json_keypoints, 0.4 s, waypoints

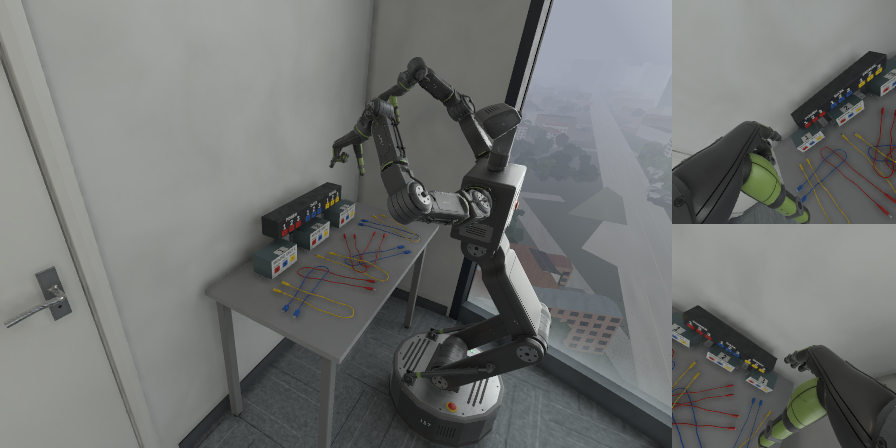R 494 -49 1347, 0 0 -100, 100 0 0, 96, tips 15 -12 123, 21 106 124, 4 106 125, -13 107 122, -28 104 102. L 429 352 1249, 0 0 -100, -100 0 0, 72, tips 15 12 123, 15 -105 124, 6 -44 74, -10 -40 66, -22 -39 60. Base. Camera -121 1300 1609, 46 -76 -46, -84 -54 5
{"right": {"points": [494.7, -48.8, 1466.6, 436.2, -49.1, 1346.8, 552.2, -49.0, 1346.3], "thumb": [14.9, -12.0, 123.1], "index": [21.1, 105.6, 124.2], "middle": [3.9, 106.3, 125.3], "ring": [-12.6, 106.7, 121.6], "little": [-28.2, 104.4, 102.2]}, "left": {"points": [429.3, 352.7, 1368.8, 382.9, 352.2, 1248.9, 474.9, 352.3, 1248.6], "thumb": [15.1, 12.3, 123.0], "index": [15.1, -105.4, 123.7], "middle": [6.0, -44.0, 74.3], "ring": [-10.1, -39.7, 66.0], "little": [-21.7, -38.9, 59.8]}, "base": [0.0, 0.0, 0.000]}

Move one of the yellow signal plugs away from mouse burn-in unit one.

{"right": {"points": [492.8, -49.6, 1467.5, 434.6, -49.8, 1347.6, 550.6, -49.7, 1347.4]}, "left": {"points": [427.5, 351.9, 1369.6, 381.3, 351.6, 1249.7, 473.4, 351.6, 1249.6], "thumb": [15.1, 12.0, 123.1], "index": [15.0, -105.7, 124.2], "middle": [5.8, -44.4, 75.0], "ring": [-10.1, -39.8, 66.6], "little": [-21.6, -38.9, 59.7]}, "base": [33.8, 9.0, 0.050]}
